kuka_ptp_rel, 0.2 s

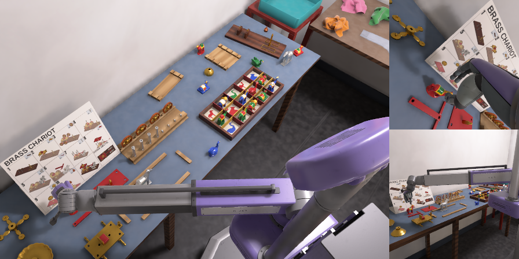R joints -57 85 297 -33 -64 47, 580 666 109, 5 -17 -98, 96 29 0, 36, tips 15 22 122, 23 73 123, 6 73 123, -9 31 78, -18 32 70. Torso joints 682. Base. Camera -113 593 1405, 46 -35 -82, -55 -84 5

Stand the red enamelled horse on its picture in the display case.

PTP_REL {A1 0.02, A2 -1.87, A3 2.2, A4 -0.53, A5 1.57, A6 1.14}
GRIP(36.2)
